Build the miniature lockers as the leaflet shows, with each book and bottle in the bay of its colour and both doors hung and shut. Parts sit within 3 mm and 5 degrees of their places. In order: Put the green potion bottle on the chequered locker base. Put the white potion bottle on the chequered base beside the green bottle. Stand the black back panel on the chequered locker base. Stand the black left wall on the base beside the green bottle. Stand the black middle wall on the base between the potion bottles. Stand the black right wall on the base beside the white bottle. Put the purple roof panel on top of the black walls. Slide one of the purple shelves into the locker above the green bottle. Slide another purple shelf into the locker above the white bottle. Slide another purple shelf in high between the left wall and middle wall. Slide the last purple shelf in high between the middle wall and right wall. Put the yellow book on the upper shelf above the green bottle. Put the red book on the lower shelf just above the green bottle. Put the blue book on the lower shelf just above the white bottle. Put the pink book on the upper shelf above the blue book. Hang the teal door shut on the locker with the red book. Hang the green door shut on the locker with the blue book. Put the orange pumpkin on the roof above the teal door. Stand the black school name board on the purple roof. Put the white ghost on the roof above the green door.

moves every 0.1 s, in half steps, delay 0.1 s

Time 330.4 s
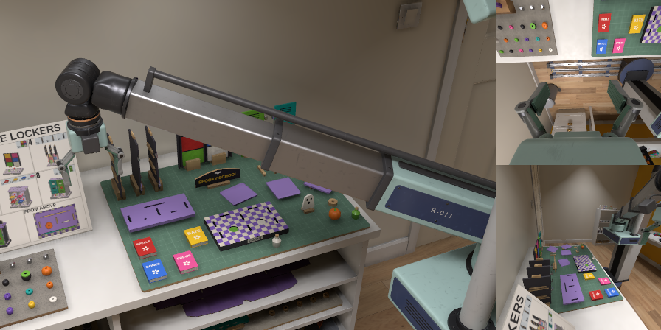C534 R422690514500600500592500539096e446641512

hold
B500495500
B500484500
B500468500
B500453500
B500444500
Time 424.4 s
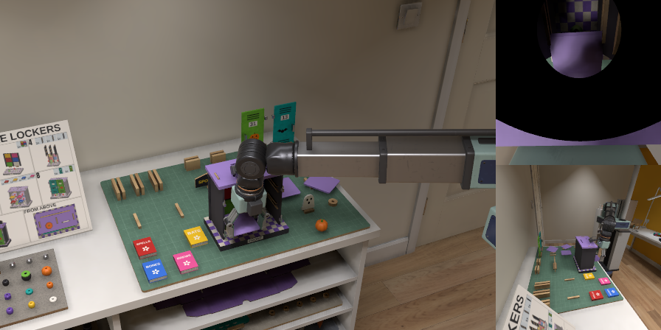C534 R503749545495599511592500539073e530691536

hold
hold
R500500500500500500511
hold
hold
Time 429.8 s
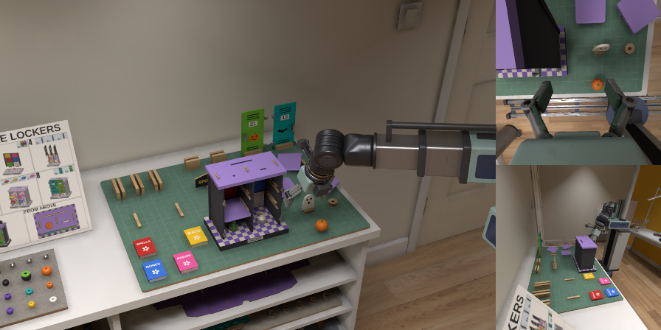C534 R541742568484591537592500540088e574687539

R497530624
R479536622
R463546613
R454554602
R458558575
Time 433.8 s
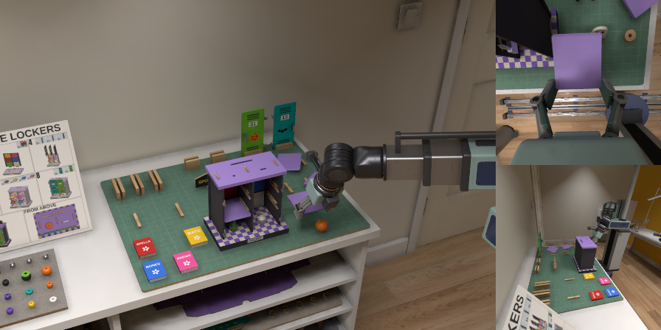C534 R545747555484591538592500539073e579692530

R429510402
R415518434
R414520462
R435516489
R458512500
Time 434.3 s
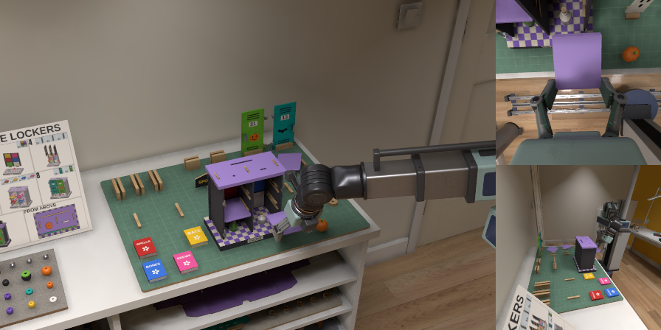C534 R530750541484591538592500539073e566694519

R477508506
R484506509
R490504508
hold
hold
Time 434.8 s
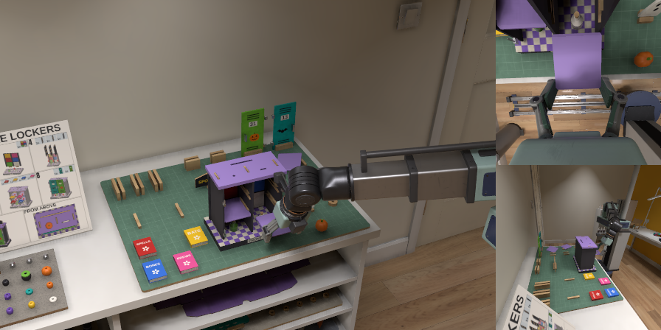C534 R525751542484591537592500539073e559695520

hold
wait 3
R496500509
R492500519501500498500
R488500528
R487500530
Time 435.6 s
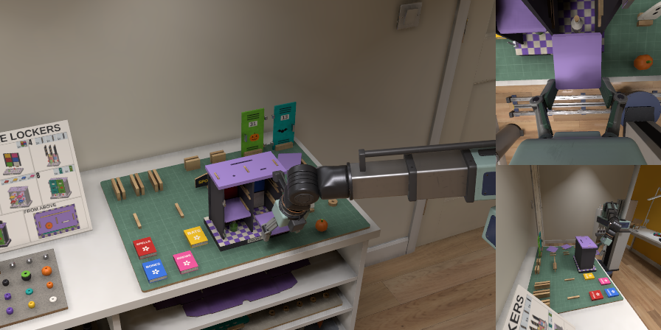C534 R525751544484591537592500539073e559696521

R485500536
R483500539
R480500542
R481500545
R481500545
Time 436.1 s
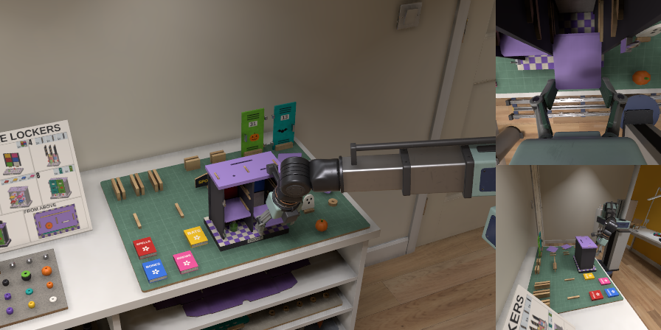C534 R521751552485591538592499539073e555696528

R482500541
R488500528
hold
R498500503
hold
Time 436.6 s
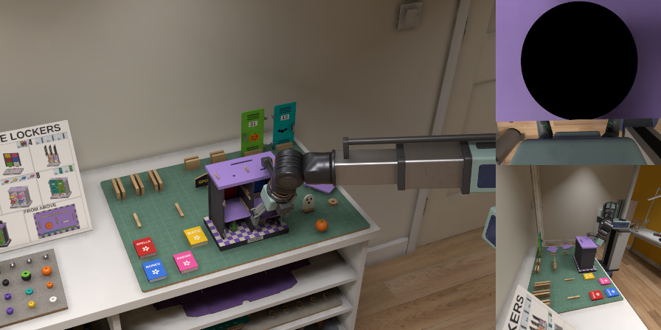C534 R518751559485591538592499540073e552696534

hold
hold
R500498500500500500511
hold
hold
R500500500
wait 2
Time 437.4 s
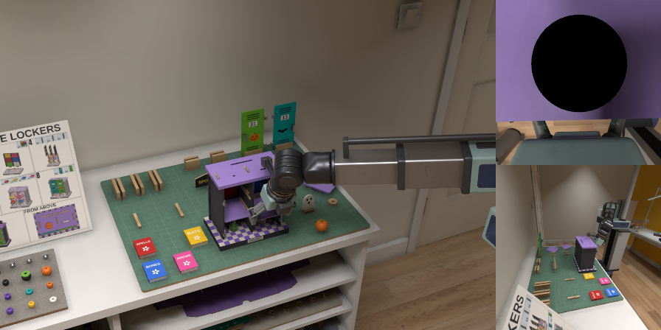C534 R518751559485591538592499539084e551696534

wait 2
R505500489
R510500478499500502500
R513500470
R512500472
R508500481
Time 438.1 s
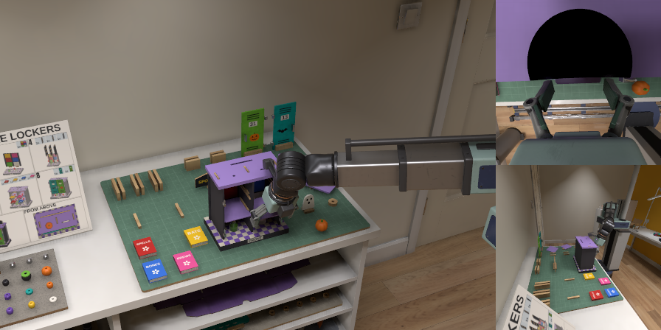C534 R520751556484591537592500539084e553696532

hold
hold
R500500500500500500460
hold
hold
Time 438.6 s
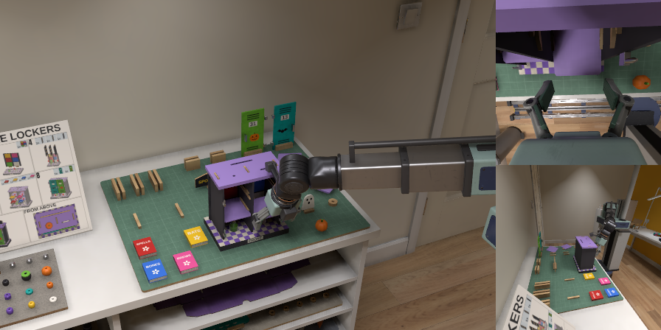C534 R521751554484591537592500540084e554696530

hold
hold
hold
R501500503
R495500514
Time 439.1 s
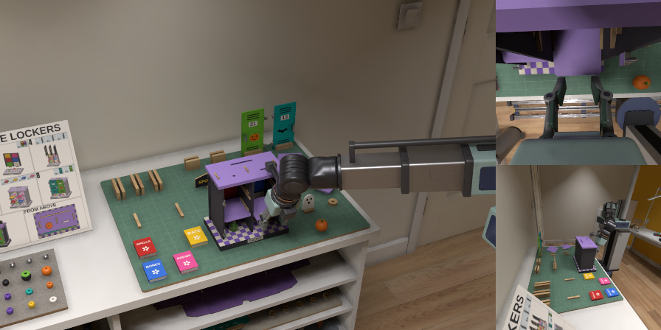C534 R521751554484591537592500540044e554696530

R490498525
R484498533
R484498533
R488500524
hold
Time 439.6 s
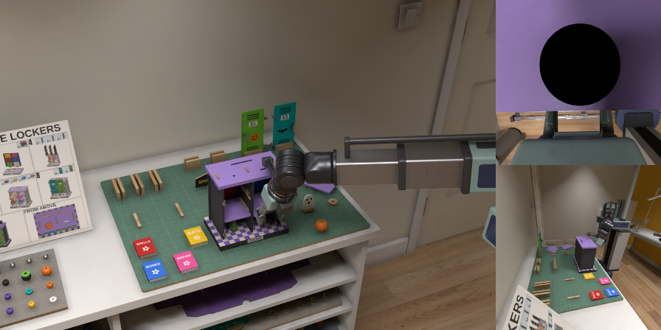C534 R518751560484591537592500540044e552695535

hold
hold
R508494481
R516488467
R519486462500498500500
R515488471
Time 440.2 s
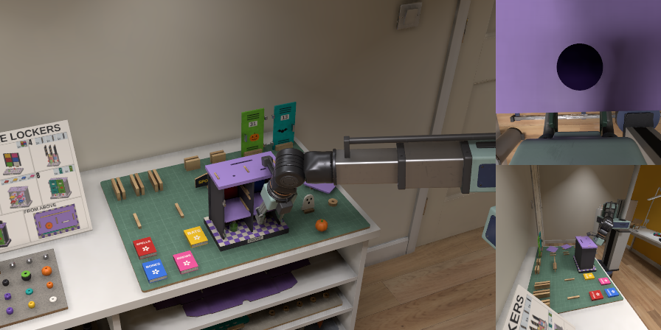C534 R519750557484591537592500540044e554694532

R511494484498496499500
R511494491498494499500
R515494496498492499500
R520492499498492499500
R539486510497486498500
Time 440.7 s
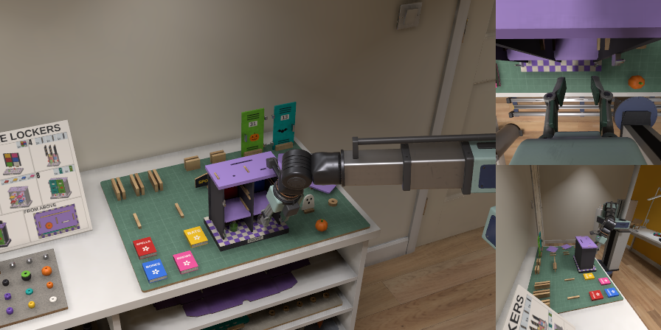C534 R522748554483592536590500543044e557693530

R558482525494480498540
R578480552494476498540
R586482572495474497540
R588490590495474497527
R583496601495476497500
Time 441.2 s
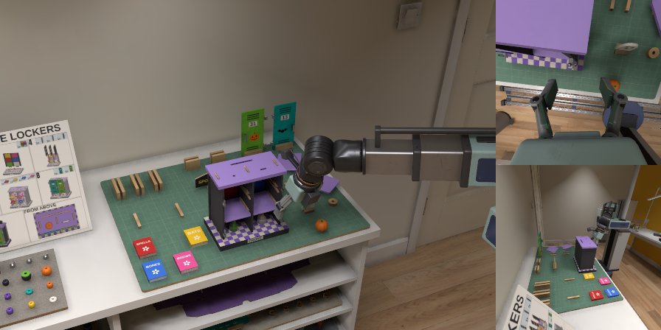C534 R536745562480593530582500557084e574689542

R579502608495478497500
R574508612496478495500
R568514613496478495500
R564520615498478496500
R562526614498478496500
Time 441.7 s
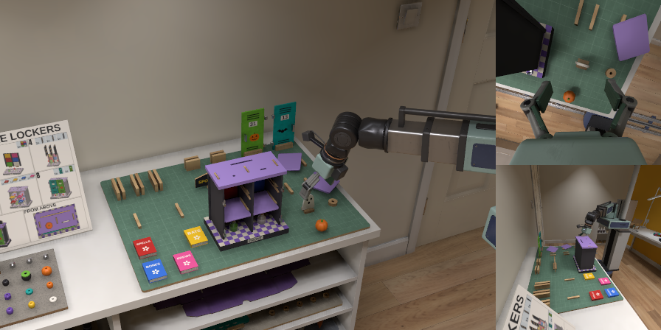C534 R553746586478595522571501570088e589689565

R561532613498478496500
R554540608496478495500
R547544598497478493500
R533540572499480494500
R523532545499486497500
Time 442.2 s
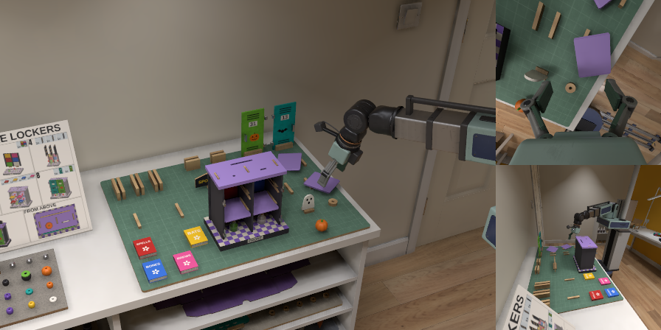C534 R564753607477596516560501580088e597694583

R511522522499490497500
R505516513499494497500
R503510507499496497500
hold
hold
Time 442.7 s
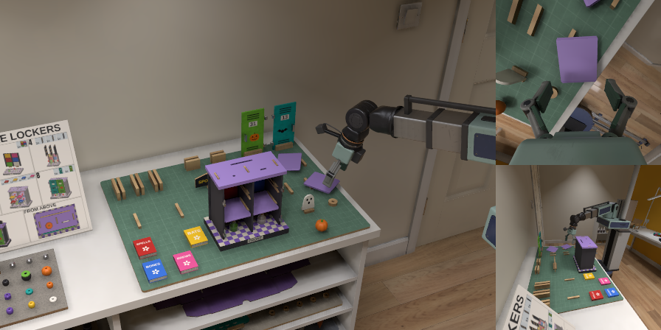C534 R567758613478597514553500585088e599698590

hold
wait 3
R498524499
R497544501
R497554501
R499544502
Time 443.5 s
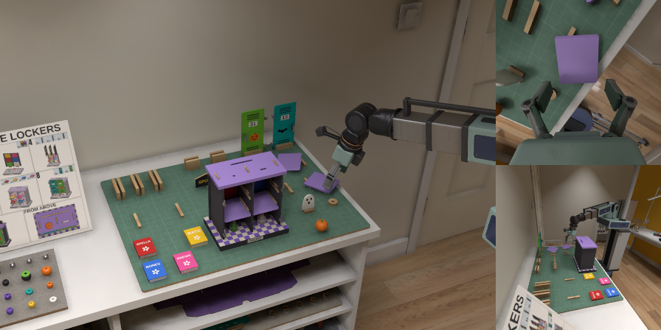C534 R567761613478597514553500585088e599701590

R501526498
hold
R500502500
R500500500500500500476
hold
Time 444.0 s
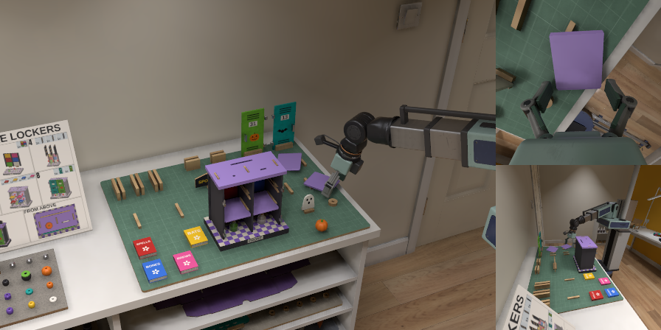C534 R567767613478597514553500585088e598706590

hold
hold
hold
hold
R499474497500502500500
R498448489500504500500
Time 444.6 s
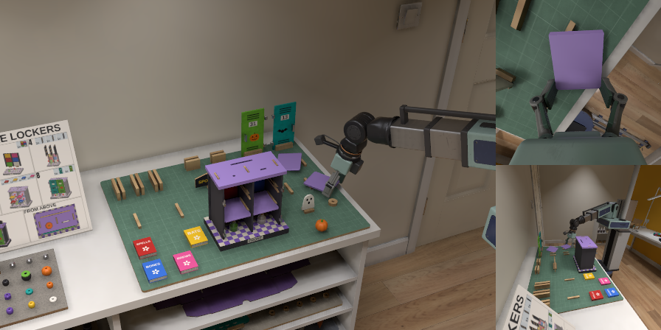C534 R567767613478597514553500585073e598706590

R495424462500510500500
R489420432500516500500
R481428404500522500500
R475442385500524500500
R469456379500524500500
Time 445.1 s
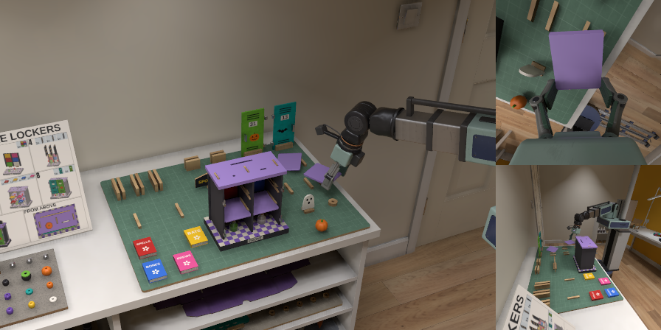C534 R565752601480597516562500579073e597694581

R464464376499522502500
R459468377499522502500
R455472379499522502500
R449476380500522500500
R444476381500522500500
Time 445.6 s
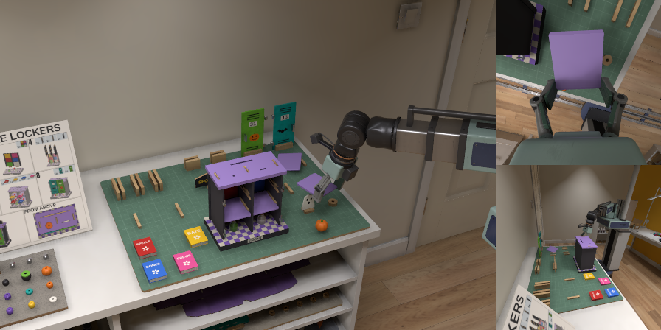C534 R556744575483596520574500567073e590687557

R437478384500522500500
R432478387497524501500
R426480393497524501500
R418480397497524501500
R411482404500522500500
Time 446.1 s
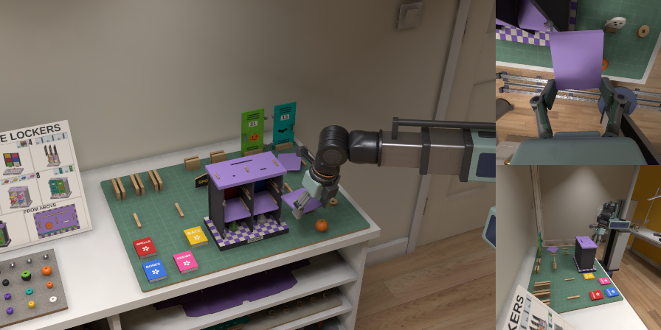C534 R542739551486597522585500553073e576683536

R402482413500522500500
R393486426500520500500
R387488441500516500500
R396494464
R414498484
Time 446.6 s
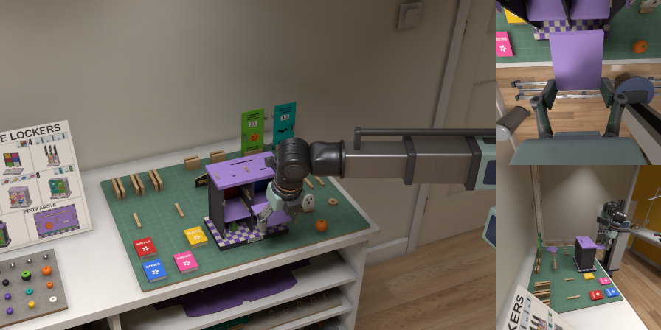C534 R520736534490597524592499540073e553680520

R443502497
R466504503499500502500
R481504504
R484504506
R485504507
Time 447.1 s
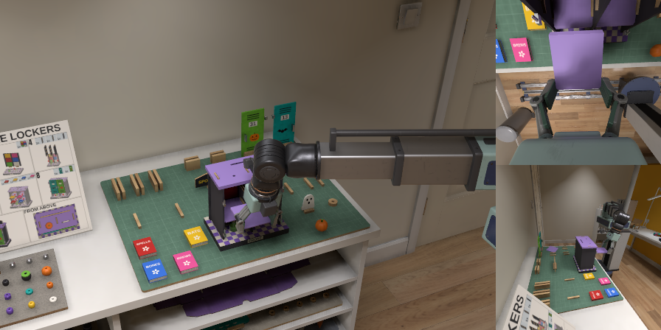C534 R509737533490597524592500539073e540681519

R486504510
hold
R497502505
hold
hold
hold
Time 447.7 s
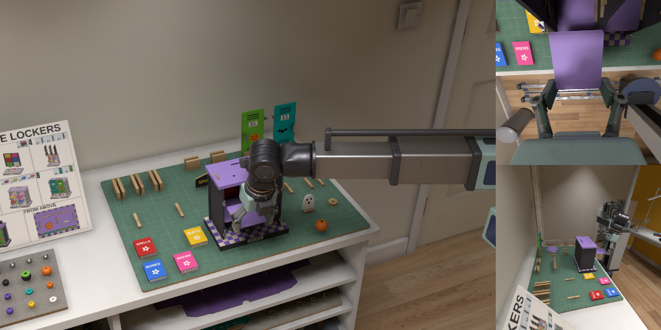C534 R507737535490597524592500539073e538681520

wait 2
R496498509498498499500
R491498520497498498500
R487498530
R485500536
R482500541
